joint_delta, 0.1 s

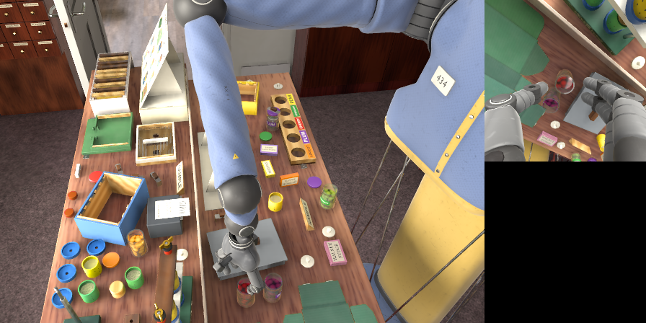R joints 96 17 -126 106 -56 -2 -110, 641 -23 939, 0 -1 -100, 29 -96 1, 63, tips 0 -43 176, 15 42 178, -15 42 178. Torso joints 885. Base. Camera 856 487 1956, -27 -64 -72, -92 39 0

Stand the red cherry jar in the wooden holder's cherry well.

R474503501504501471440501t500500500i500500500m500500500 T502 B500500500
